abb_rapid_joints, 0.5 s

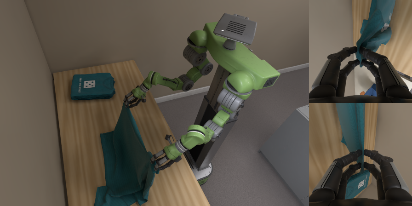R joints -8 -42 81 86 26 -101 39, 534 -157 1081, 65 0 -76, 76 -1 65, 0, tips 19 -3 147, 18 14 148, -18 12 148, -18 -3 145. L joints 24 -28 83 82 57 -119 24, 538 326 1163, 68 0 -73, -73 0 -68, 0, tips 18 2 146, 18 -14 147, -18 -6 148, -18 8 146. Torso joints 775. Base. Camera 786 706 2100, -31 -60 -74, -92 37 8
T_ROB_R: MoveAbsJ [-8.0,-42.3,80.6,86.4,26.1,-101.4,38.5], vmax, fine, tool0;
T_ROB_R: g_MoveTo 0.4;
T_ROB_R: Set_thumb [18.7,-2.5,146.8];
T_ROB_R: Set_index [18.4,13.8,147.6];
T_ROB_R: Set_middle [-18.4,11.8,147.6];
T_ROB_R: Set_ring [-18.4,-3.1,145.1];
T_ROB_L: MoveAbsJ [24.3,-27.9,83.1,82.2,57.2,-119.3,24.1], vmax, fine, tool0;
T_ROB_L: g_MoveTo 0.1;
T_ROB_L: Set_thumb [18.5,1.9,146.5];
T_ROB_L: Set_index [18.4,-14.1,147.4];
T_ROB_L: Set_middle [-18.4,-6.1,147.9];
T_ROB_L: Set_ring [-18.4,8.3,146.4];
Set_torso [775.0];
Set_base [0.0,0.0,0.0];

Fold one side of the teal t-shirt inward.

T_ROB_R: MoveAbsJ [-6.2,-51.8,79.5,90.4,29.4,-104.2,38.6], vmax, fine, tool0;
T_ROB_R: g_MoveTo 0.0;
T_ROB_R: Set_thumb [18.6,24.5,129.8];
T_ROB_R: Set_index [18.4,-26.1,123.2];
T_ROB_R: Set_middle [-18.4,-26.2,123.1];
T_ROB_R: Set_ring [-18.4,30.1,121.8];
T_ROB_L: MoveAbsJ [24.6,-41.1,82.7,90.1,56.8,-123.3,24.2], vmax, fine, tool0;
T_ROB_L: g_MoveTo 0.0;
T_ROB_L: Set_thumb [18.4,-24.4,129.3];
T_ROB_L: Set_index [18.4,25.2,123.2];
T_ROB_L: Set_middle [-18.4,33.2,119.9];
T_ROB_L: Set_ring [-18.4,-28.4,122.4];
Set_base [0.1,0.0,0.0];
